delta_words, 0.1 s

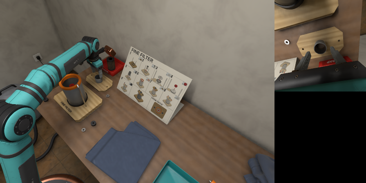R -259 750 790, 0 100 -1, -74 1 68, 66. Base. Camera 1654, 1 76 65, 100 -1 0

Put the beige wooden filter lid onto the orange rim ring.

R right 1 down 3 ccw 1 B500500500
